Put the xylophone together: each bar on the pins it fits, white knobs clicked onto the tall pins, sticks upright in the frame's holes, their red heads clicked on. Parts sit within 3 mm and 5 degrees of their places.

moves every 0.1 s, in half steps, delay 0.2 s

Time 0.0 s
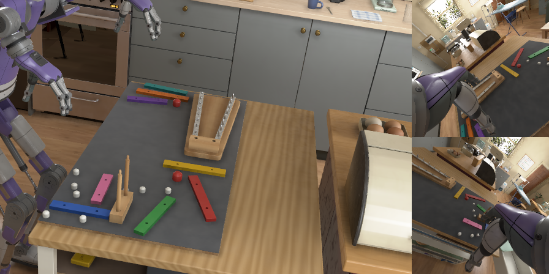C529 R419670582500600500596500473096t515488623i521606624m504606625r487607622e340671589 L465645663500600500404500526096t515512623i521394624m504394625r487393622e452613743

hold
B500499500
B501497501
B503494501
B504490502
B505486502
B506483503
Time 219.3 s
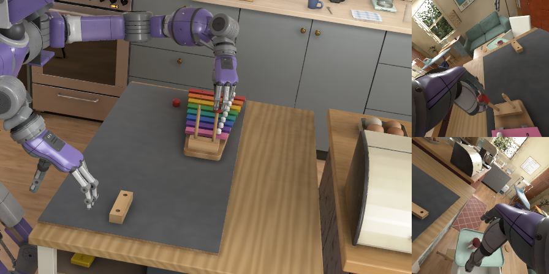C529 R450670487500600500599500486096t515488623i521606624m504606625r487607622e371671483 L530679628501600500482500598018t515470624i524437625m506436625r490457555e465647683

L502504500t503480493i498510497m500508497
L502504500t501493498i499503499m500503499
Lt500501500i500499500m500499500
L500504502t500501500i500499500m500499500
Lt500501500i500498500m500498500
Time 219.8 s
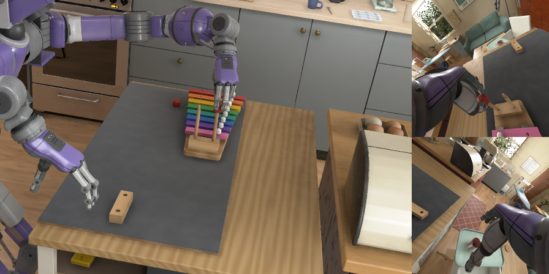C529 R450670487500600500599500486096t515488623i521606624m504606625r487607622e371671483 L530679628500600500482500598020t515471624i524436625m506435625r490457555e465647683

Lt500502500i500498500m500498500
Lt500506500i500494500m500494500r500501502
Lt500507500i500493500m500493500r500501505
Lm500495500r500501505
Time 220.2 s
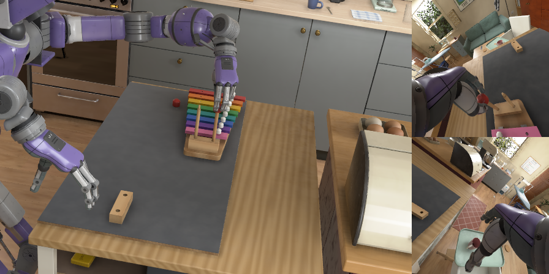C529 R450670487500600500599500486096t515488623i521606624m504606625r487607622e371671483 L530679628500600500482500598028t515475624i524432625m506431625r490457556e465647683

Lr500501505
L500494500r500501505
L500472502r500501504
L496454510500502500500m500501500r500501503
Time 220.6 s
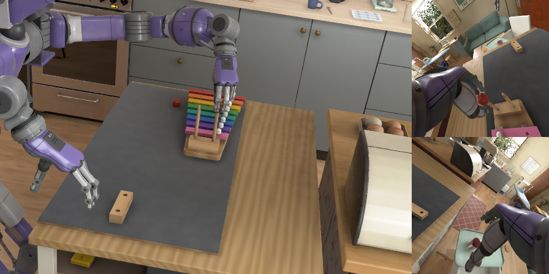C529 R450670487500600500599500486096t515488623i521606624m504606625r487607622e371670483 L530679628500600500482500598038t515480624i524427625m506426625r490459563e465647683

L482462544500506502500e490478524
L470484578500512502500
L462506596500514500500
L462522600500516500500
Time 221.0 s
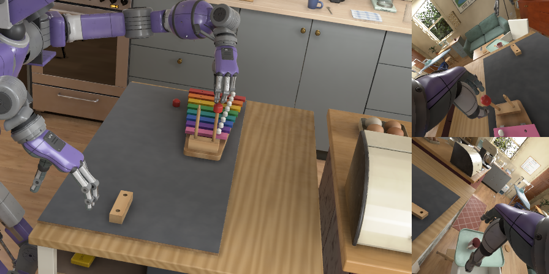C529 R450670487500600500599500486096t515488623i521606624m504606625r487607622e371671483 L527672637500600500486500599038t515480624i524427625m506427625r490460566e462643688

L462530598500516500500
L464530592500514500500
L462532598500514502500e460510550
L462530596500516502500
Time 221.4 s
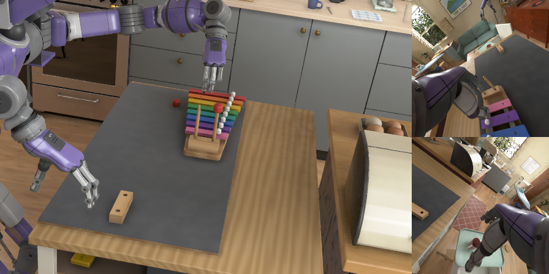C529 R450670487500600500599500486096t515488623i521606624m504606625r487607622e371671483 L519676656501600500496500600038t515480624i524427625m506427625r490460566e454648702

L464530596502516500500
L464530592502514500500
L464530594500514502500
L464532596500514502500
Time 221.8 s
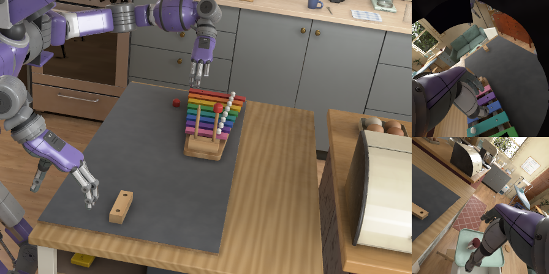C529 R450670487500600500599500486096t515488623i521606624m504606625r487607622e371671483 L510684679501600500509500600038t515480624i524427625m506427625r490460566e445650711

L466536592500514500500
L466546588502514500500
L472564570502510502500e484508512
L480580550500508502500
